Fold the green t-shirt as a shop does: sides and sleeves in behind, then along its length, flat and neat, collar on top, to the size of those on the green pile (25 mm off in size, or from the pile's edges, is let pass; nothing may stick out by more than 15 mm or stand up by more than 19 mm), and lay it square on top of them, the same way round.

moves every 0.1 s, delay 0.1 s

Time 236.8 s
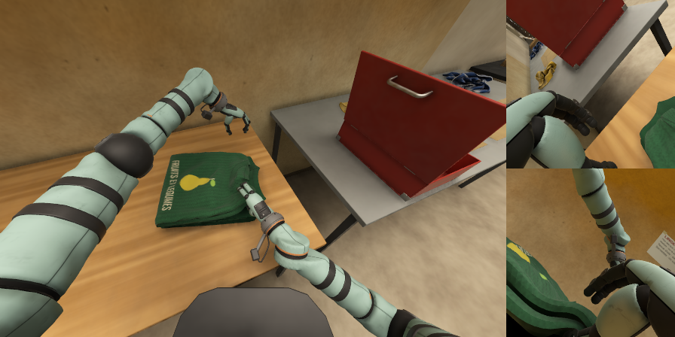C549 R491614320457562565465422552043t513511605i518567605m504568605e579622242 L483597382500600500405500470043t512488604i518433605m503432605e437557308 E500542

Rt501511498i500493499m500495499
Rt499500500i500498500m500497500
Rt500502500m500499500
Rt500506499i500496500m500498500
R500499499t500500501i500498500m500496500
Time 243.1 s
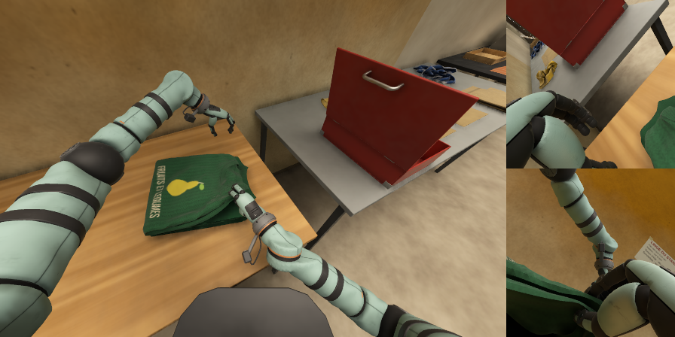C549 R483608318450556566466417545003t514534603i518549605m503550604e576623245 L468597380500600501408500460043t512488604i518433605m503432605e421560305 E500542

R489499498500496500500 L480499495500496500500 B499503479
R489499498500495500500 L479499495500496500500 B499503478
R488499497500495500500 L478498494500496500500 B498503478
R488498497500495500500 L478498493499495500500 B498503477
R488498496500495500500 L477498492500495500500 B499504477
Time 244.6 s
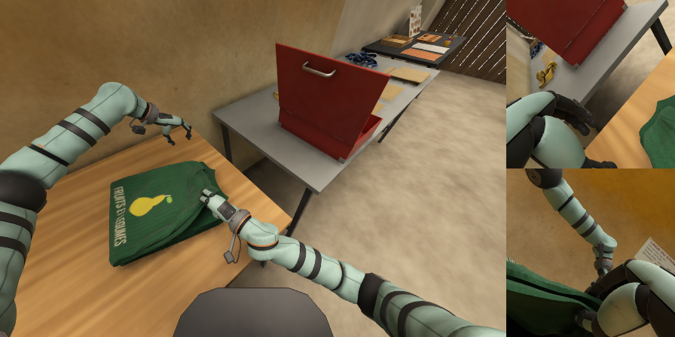C549 R463608313434556550456417534003t514534603i518549605m503550604e570620260 L432598369500600500422500438043t512488604i518433605m503432605e390563287 E500542

R490498495500496500500e497495513 L482498490500496500500 B499503479
R491498496500496500500e497496511 L484498490500496500500 B499503480
R492498495500496500500e497497509 L485498490500496500500 B499503482
R493498495500496500500 L486498491500496500500 B499502483
R493499496500497500500 L487498491500497500500 B499502484
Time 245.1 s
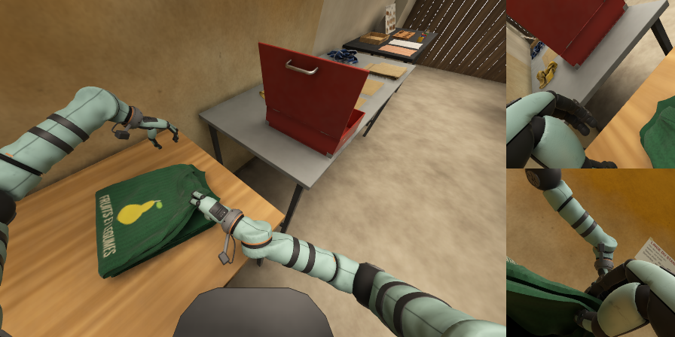C549 R457608311431556545453417531003t514534603i518549605m503550604e568618264 L422597364500600500427501432043t512488604i518433605m503432605e384562280 E500542

R494499496500497500500 L489498492500497500500 B499502485
R495498496500497500500 L489499492 B499502486
R495498496500498500500 L490498493500498500500 B499502488
R496499496500498500500 L492498494500498501500 B500502490
R497499497 L494498494500498501500 B500501491
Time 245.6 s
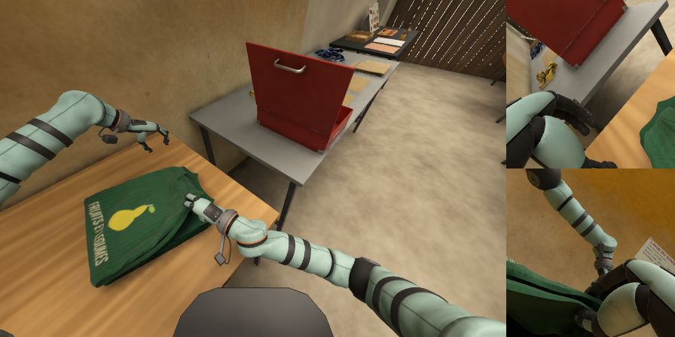C549 R453608309429556541451417529003t514534603i518549605m503550604e566617267 L415597361500600501430501428043t512488604i518433605m503432605e379561275 E500542

R498498498500499500500 L495498496 B500501493
R499498498 L497498496500499500500 B499501495
R499498498501499500500 L498498497e499496499 B499501496
L499498497
hold
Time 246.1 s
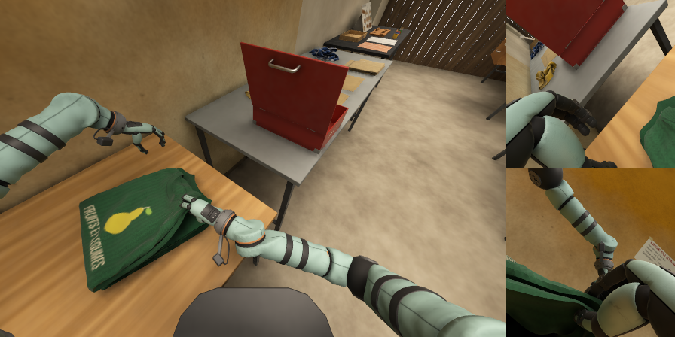C549 R452608309428556540451417527003t514534603i518549605m503550604e565617268 L413597359500600501432500427043t512488604i518433605m503432605e378560273 E500542

hold
hold
hold
hold
hold
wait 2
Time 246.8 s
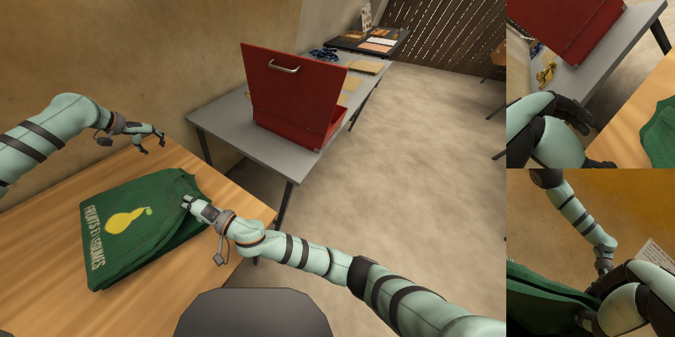C549 R452608309428556540451417527003t514534603i518549605m503550604e566616268 L413598359500600500432500427043t512488604i518433605m503432605e377559273 E500542

E501500
E516501
E545503
E578505
E600506
E604506
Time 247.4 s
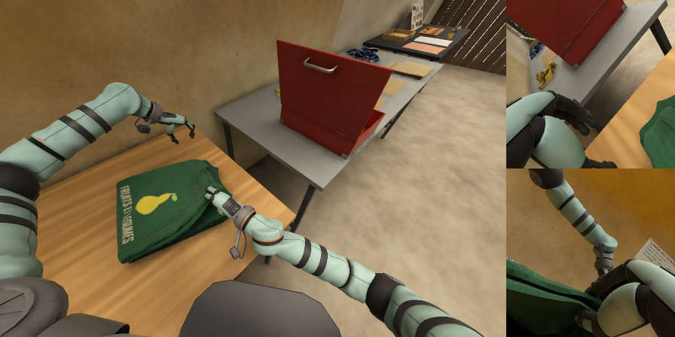C550 R469608317438556554457417537003t514534603i518549605m503550604e572616253 L441597375500600500418500443043t512488604i518433605m503432605e389559298 E512543

E586505
E553503
hold
hold
hold
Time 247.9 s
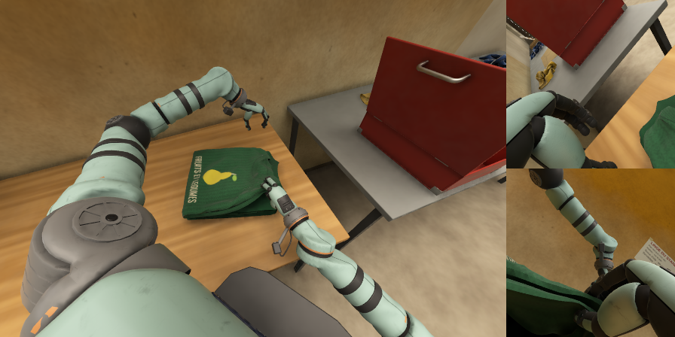C550 R501608322461556573473417549003t514534603i518549605m503550604e575616227 L495597386500600500403500475043t512488604i518433605m503432605e419559332 E533544

hold
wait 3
L500498499499498501500
L499498499498495502500
L498498499498493503500
L498498500498493503500
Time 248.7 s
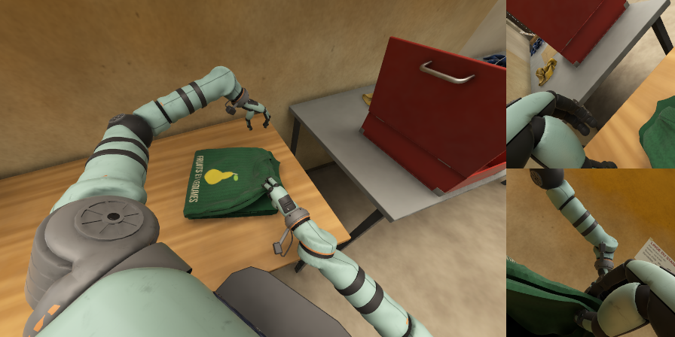C550 R501608322461556573473417549003t514534603i518549605m503550604e575616227 L495598386499600499404498472043t512488604i518433605m503432605e419558333 E533544

L498498500497493503500
L498499500497492504500
L498499500497491504500
L498499499497491504500
L497499500497491504500
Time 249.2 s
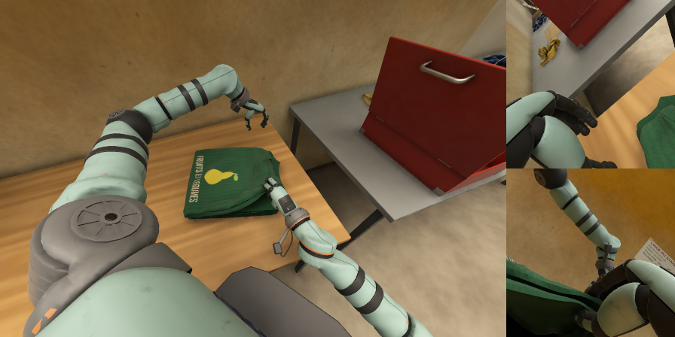C550 R501608322461556573473417549003t514534603i518549605m503550604e575616227 L494598387493599492410490458043t512488604i518433605m503432605e420556334 E533544

L497499500496491504500
L498499500496490504500
L498499500496489505500
L497500501496489505500
L497500501496489505500
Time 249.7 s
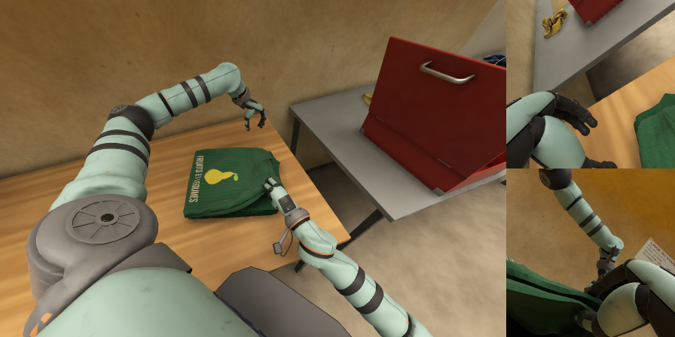C550 R501608322461556573473417549003t514534603i518549605m503550604e575616227 L492598387487598483420480443043t512488604i518433605m503432605e423554335 E533544

L497500500496488505500
L498500500496488506500
L498501500496488506500
L498501501496488505500
L498501501496488505500
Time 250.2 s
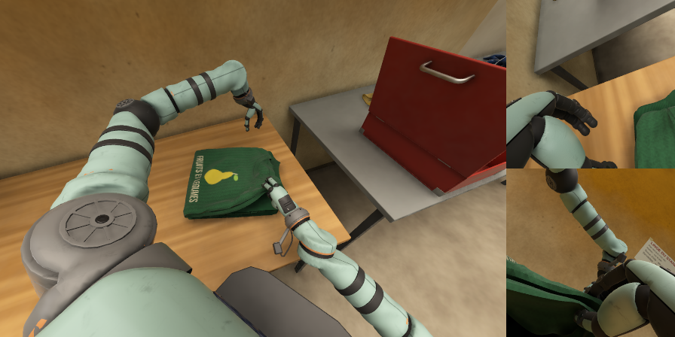C550 R501608322461556573473417549003t514534603i518549605m503550604e575616227 L490599388483594471438467429043t512488604i518433605m503432605e427552337 E533544

L498501501496488506500
L498502500495488506500
L499502500495488505500
L499501501496487505500
L499502500495487505500
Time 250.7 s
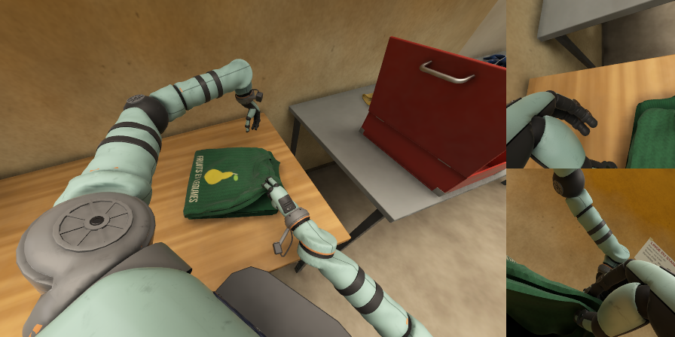C550 R501608322461556573473417549003t514534603i518549605m503550604e575616227 L489601389482589458459455421043t512488604i518433605m503432605e432551338 E533544

L498502500494488503500
L498502501494488501500
L499503501493488500500
L499504501493488500500
L499504500493488500500
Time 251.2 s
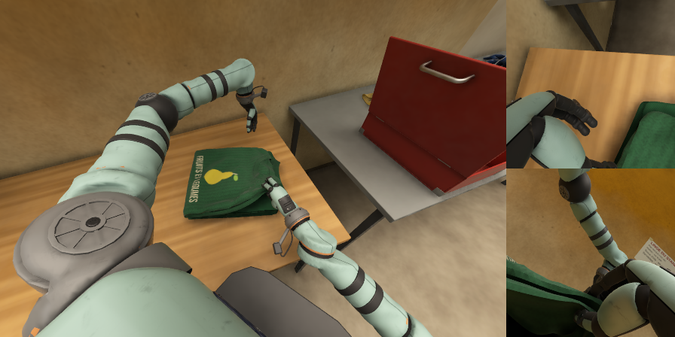C550 R501608322461556573473417549003t514534603i518549605m503550604e575616227 L488603390490582444481443420043t512488604i518433605m503432605e438551340 E533544

L498504500494488500500
L498505500494489500500
L498505500494489500500
L499505499494489500500
L499505499494489500500
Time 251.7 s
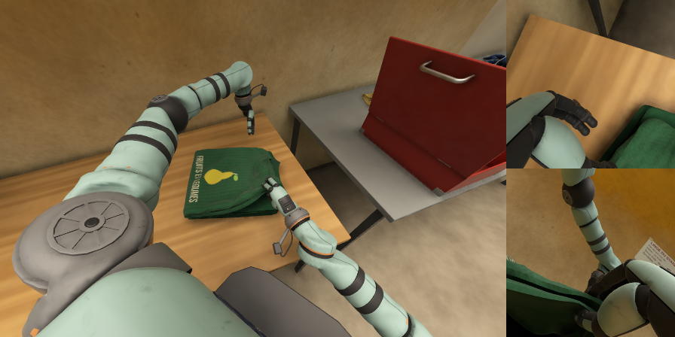C550 R501608322461556573473417549003t514534603i518549605m503550604e575616227 L488607390504574433498433426043t512488604i518433605m503432605e444553340 E533544

L499505499494490500500
L499505500495490500500
L499505499495490500500
L498505499495491500500
L499505498495492500500
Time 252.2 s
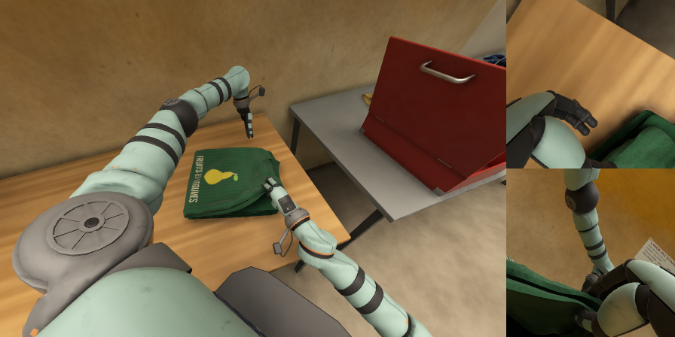C550 R501608322461556573473417549003t514534603i518549605m503550604e575616227 L487610391518566427512425435043t512488604i518433605m503432605e449555340 E533544

L499504498496492500500
L500504498496492500500
L500503498496493500500
L500502498497494500500e532502496
L499502496498495501500e536501494
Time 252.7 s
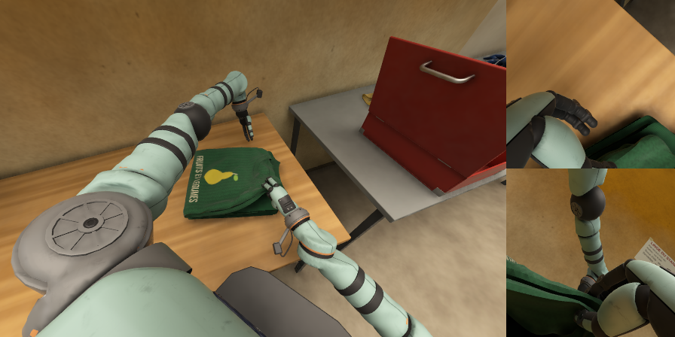C550 R501608322461556573473417549003t514534603i518549605m503550604e575616227 L487614391530559425521420444043t512488604i518433605m503432605e458558340 E533544

L499500494498497501500e524501494
L499498495e508500498
hold
L499498497501500500500
hold
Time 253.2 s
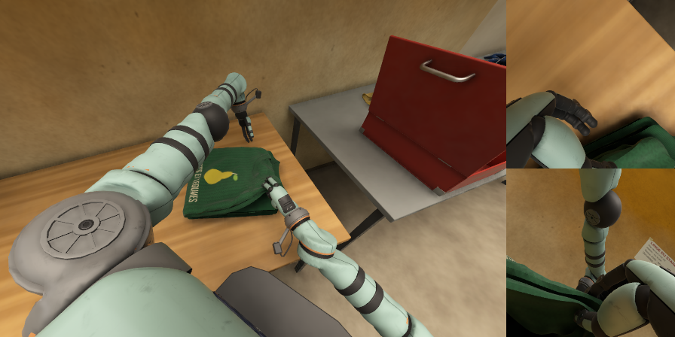C550 R501608322461556573473417549003t514534603i518549605m503550604e574616227 L487615391533557425524418448043t512488604i518433605m503432605e468557338 E533544

hold
hold
hold
L500498498e487503502
L501499500502501500500e481504503
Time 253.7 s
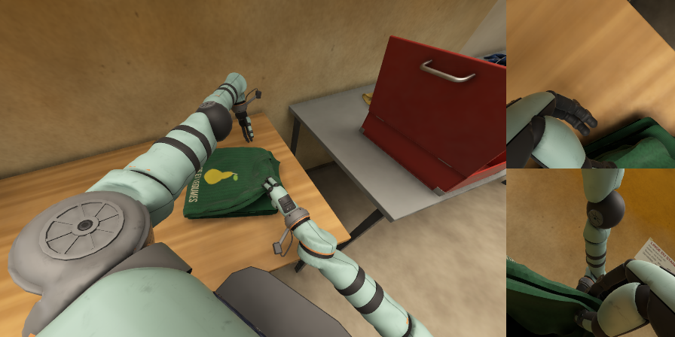C550 R501608322461556573473417549003t514534603i518549605m503550604e574616227 L487615391533558425524418447043t512488604i518433605m503432605e470557338 E533544

L501500500503502501500e477503504
L501501499504502502500
L501503496505502501500
L502503490504503501500
L501503486503504501500
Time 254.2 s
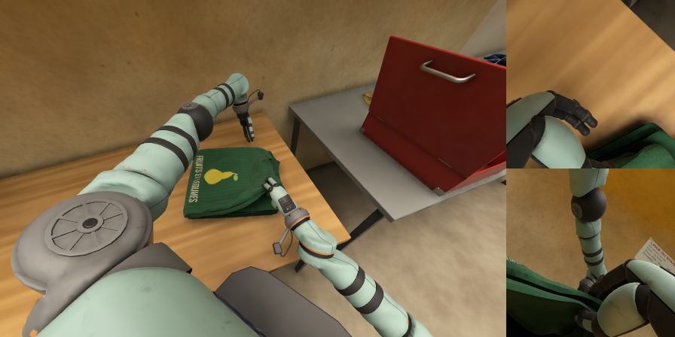C550 R501608322461556573473417549003t514534603i518549605m503550604e574616227 L488617392529563428524422442043t512488604i518433605m503432605e455558340 E533544

L500503485502503500500
L500502487501502500500
L501500492501501500500
hold
hold
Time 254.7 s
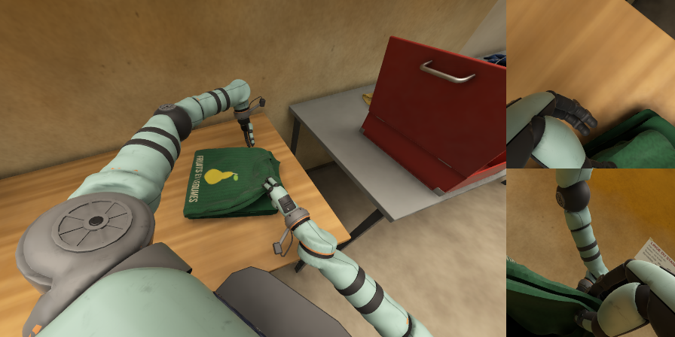C550 R501608322461556573473417549003t514534603i518549605m503550604e575616227 L488619386525566429522425438043t512488604i518433605m503432605e443558340 E533544

hold
hold
L501497498
hold
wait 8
L500499496
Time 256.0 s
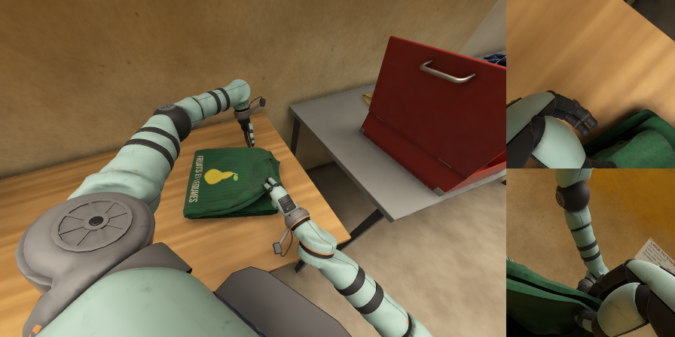C550 R501608322461556573473417549003t514534603i518549605m503550604e575616227 L488619386525566429522425438043t512488604i518433605m503432605e443558339 E533544

L500500494
L500500492499500500500
L500500491499501500500
L499500491
L499499491
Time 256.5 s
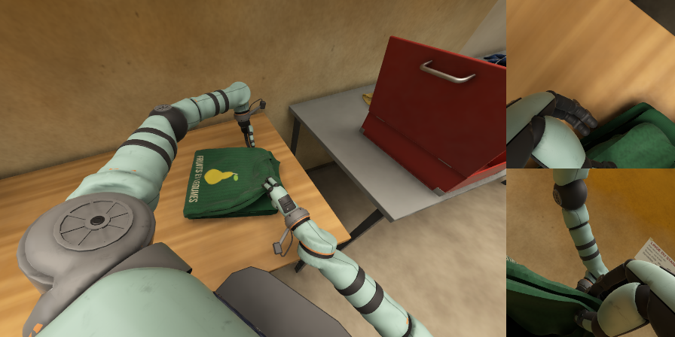C550 R501608322461556573473417549003t514534603i518549605m503550604e575616227 L488620383524565428521424439043t512488604i518433605m503432605e441558339 E533544

L500499490499501499500
L500499490
L501499490
L501498489
L501498489
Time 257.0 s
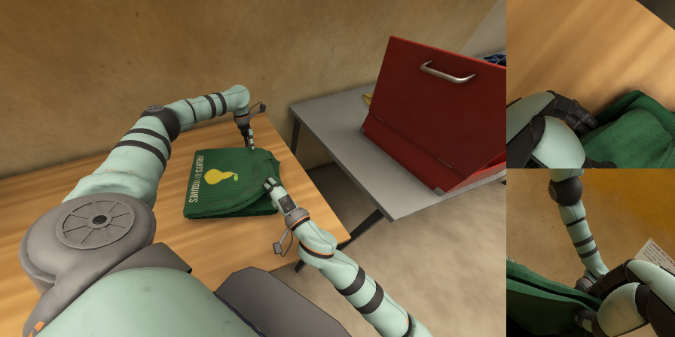C550 R501608322461556573473417549003t514534603i518549605m503550604e575616227 L488620378524564427520423439043t512488604i518433605m503432605e436558338 E533544

L501498490
L501497491
L501497492
L502497492
L502497493
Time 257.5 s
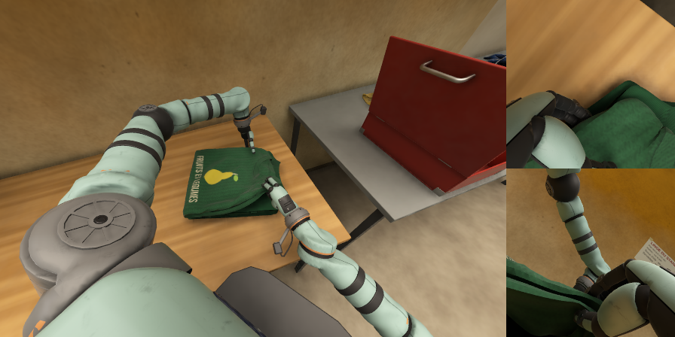C550 R501608322461556573473417549003t514534603i518549605m503550604e575616227 L489620374524564427520423439043t512488604i518433605m503432605e433557338 E533544

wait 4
Lm500500501
hold
L500496497
L501494496
L501493497
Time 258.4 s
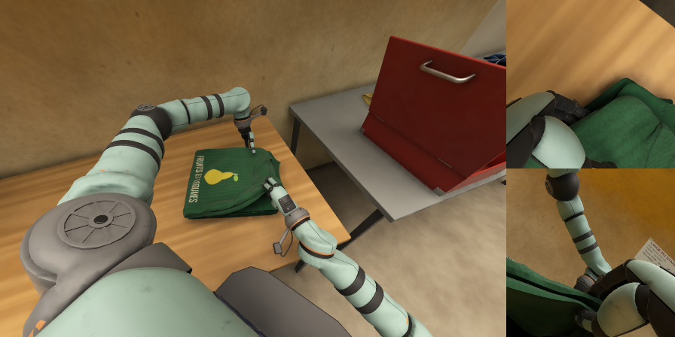C550 R501608322461556573473417549003t514534603i518549605m503550604e575616227 L489619373524564427520423439044t512489604i518432605m503432606e432556338 E533544

L501492497
L501492496m500501499
L502492496
L502491497
L502491497
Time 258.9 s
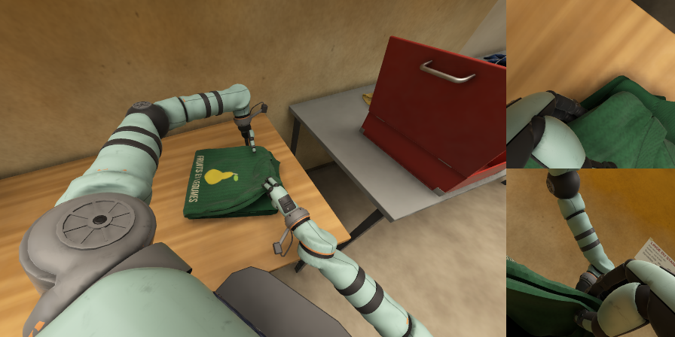C550 R501608322461556573473417549003t514534603i518549605m503550604e575616227 L490616372524564427520423439043t512489604i518432605m503433605e431554338 E533544

L502492497
L503492497
L503492497
L503493497
L503494498
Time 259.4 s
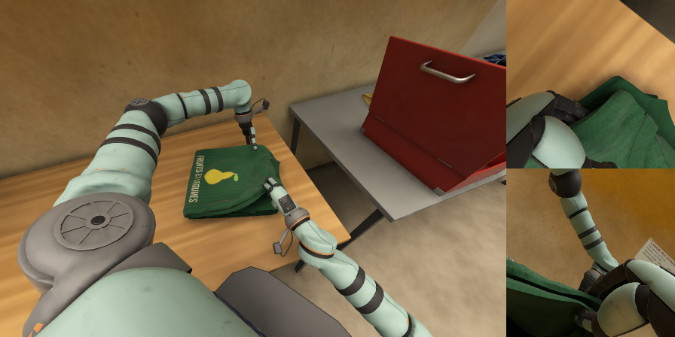C550 R501608322461556573473417549003t514534603i518549605m503550604e575616227 L491613371524564427520423439043t512489604i518432605m503433605e431552338 E533544

L502496498
hold
hold
L500498499t501498500i500503500m500502500
L499499500t501495500m500501500
Lt500498500i500502500m500502500
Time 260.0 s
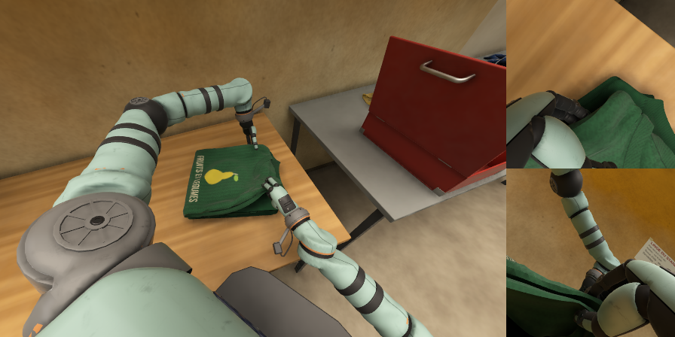C550 R501608322461556573473417549003t514534603i518549605m503550604e575616227 L492612371524564427520423439043t512488604i518433605m503433605e431552338 E533544

L500500500t500496500i500505500m500505500
L500500500t500496500
L499500500m500505500
Lt500497500i500504500m500505500
L500499499t500497500i500504500m500505500
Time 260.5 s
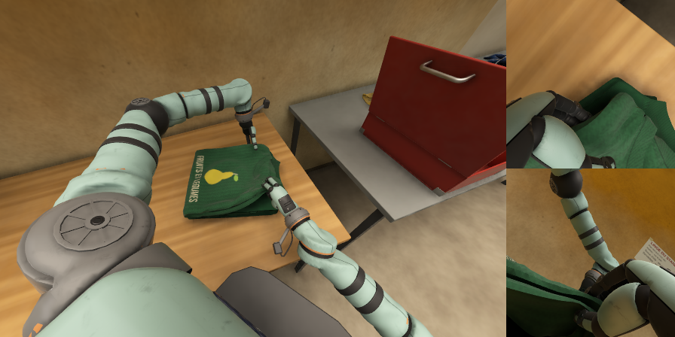C550 R501608322461556573473417549003t514534603i518549605m503550604e575616227 L491612372524564427520423439032t513483604i518439605m503438605e431553338 E533544

L500500500i500504500m500505500
L499500500t500494500i500504500m500505500
L499500500t500492500i500504500m500505500
Lt500495500i500504500m500505500
L500500499t500497500i500504500m500505500
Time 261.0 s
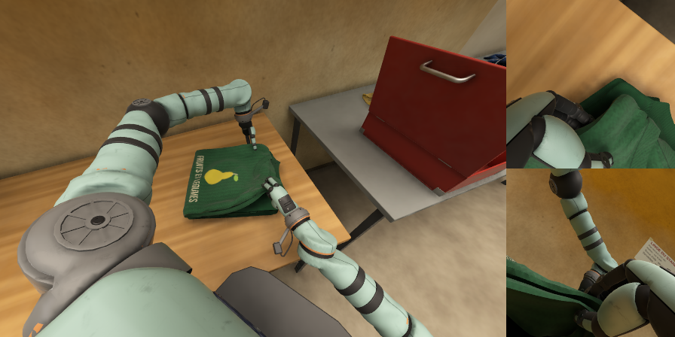C550 R501608322461556573473417549003t514534603i518549605m503550604e575616227 L491613372524564427520423439019t513477604i518444605m503445605e432553338 E533544

L500500499t500497500i500504500m500505500
L499499500i500504500m500505500
L499499500t500497500i500504500m500505500
Lt500497500i500504500m500506500
Lt500496500i500504500m500506499
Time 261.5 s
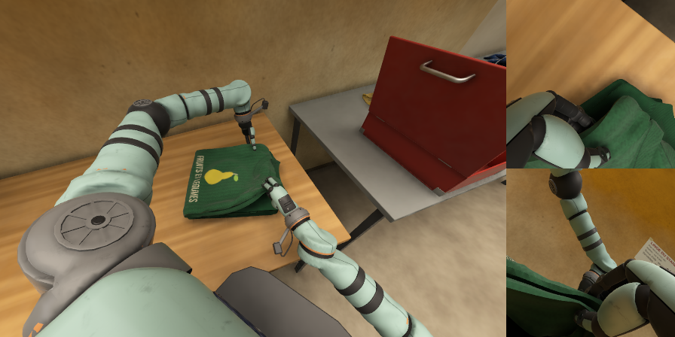C550 R501608322461556573473417549003t514534603i518549605m503550604e575616227 L490614373524564427520423439009t513473604i518450605m503452606e432554338 E533544

Li500505500m500506499
Lt499495500i500505500m500506499
Lt500494500i500506500m500506500
Lt500498499i500507499m500506499
Li499507498
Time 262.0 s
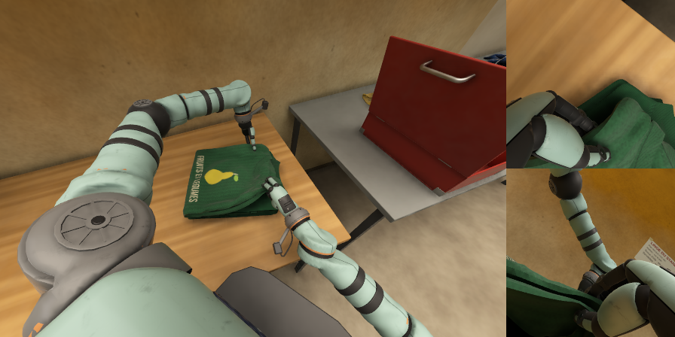C550 R501608322461556573473417549003t514534603i518549605m503550604e575616227 L490614373524564427520423439004t513472606i518454606m503457607e432554338 E533544

Lt500489497m501506497
Lt501479494i498509496m501507496
Lt503471490i498512494m502510494
Lt503470488i499514493
hold
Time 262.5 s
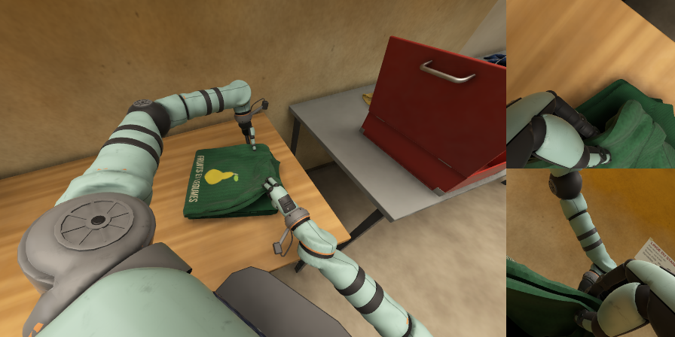C550 R501608322461556573473417549003t514534603i518549605m503550604e575616227 L490614373524564427520423439002t512474606i518459605m502458607e432554338 E533544

Lt503469488m503511494
hold
Li500516493
hold
hold
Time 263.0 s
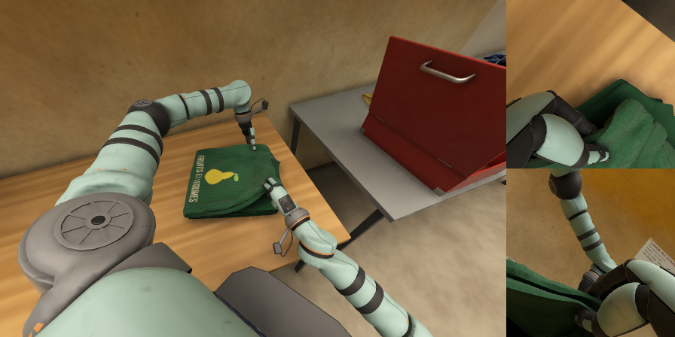C550 R501608322461556573473417549003t514534603i518549605m503550604e575616227 L490614373524564427520423439002t512472606i516456606m504458607e432554338 E533544

hold
Lt503471488
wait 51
L500497499
L500495500499500500500
R500498497 L499494501
L499494501499500500500
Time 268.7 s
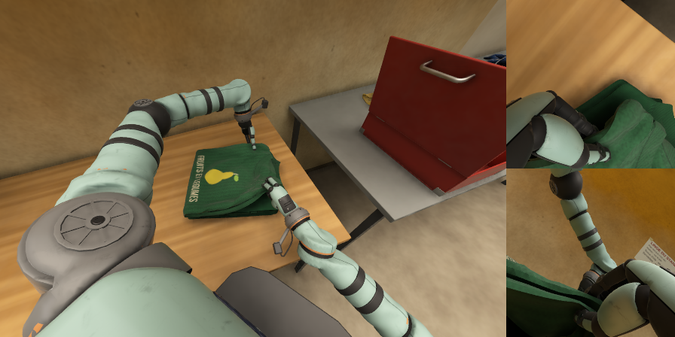C550 R501608322461556573473417549003t514534603i518549605m503550604e575616227 L490613374524563427520423440002t513472606i517457606m504458607e432553338 E533544

R501499497 L499493501498500499500
L499492501
R500498497 L499492501499500500500
R500498497 L499492501498500500500
L499492501498500499500
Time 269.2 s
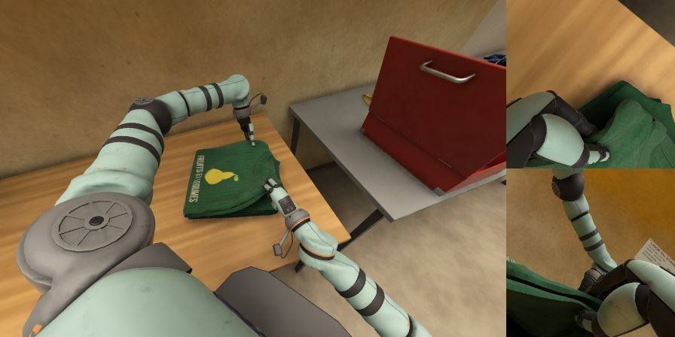C550 R501608321461556573473417549003t514534603i518549605m503550604e575616226 L489610375525561425519421442002t513472606i517457606m504458607e433553338 E533544

R501499498 L499493501
R501499497 L499494501499500500500
L499494500
R500498498
hold
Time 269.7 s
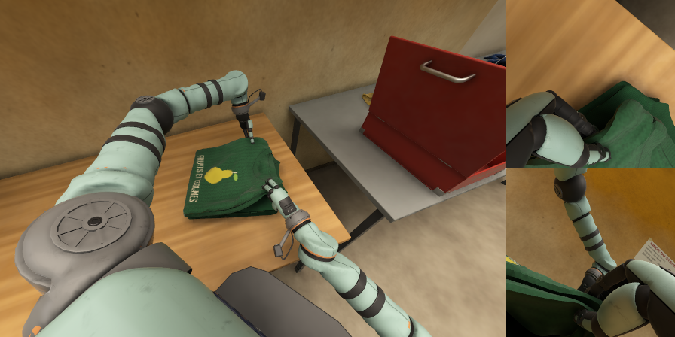C550 R501608321461556573473417549003t514534603i518549605m503550604e575616226 L489608376525559423519419444002t513472606i517457606m504458607e434552339 E533544

hold
hold
L501498499
hold
R501498498
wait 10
R501498498 L500498499499500500500
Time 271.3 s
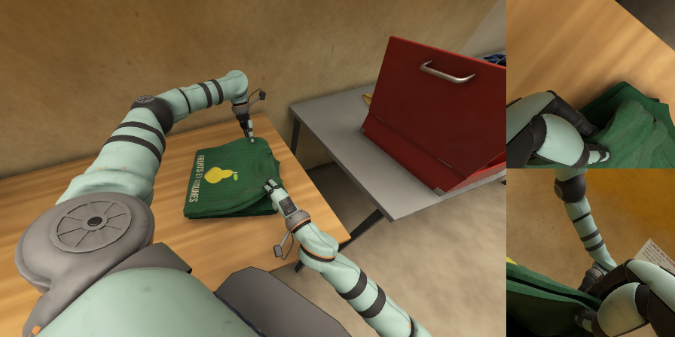C550 R501608321461556573473417549003t514534603i518549605m503550604e575616226 L489608376525559423519419444002t513472606i517457606m504458607e435552339 E533544

R501498497 L499497500
R501498497 L500497501499500500500
R500497496501500501500 L500497501499500499500
R500497496 L500497501499500499500
R500497496501500500500 L499497501499500500500
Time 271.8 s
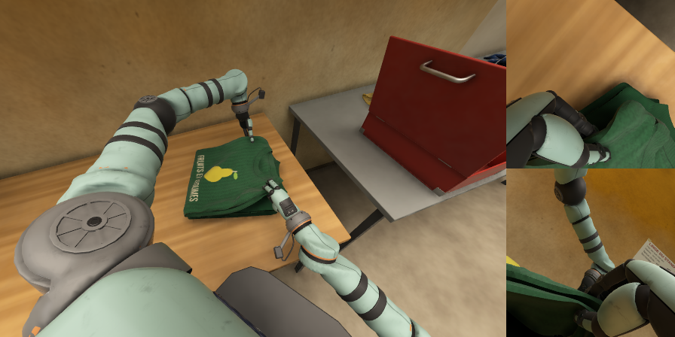C550 R501607320461556573474417549003t514534603i518549605m503550604e575617225 L489607377526557422518418446002t513472606i517457606m504458607e436552339 E533544

L499497501499500500500
R501498497 L500497500
hold
hold
hold
hold
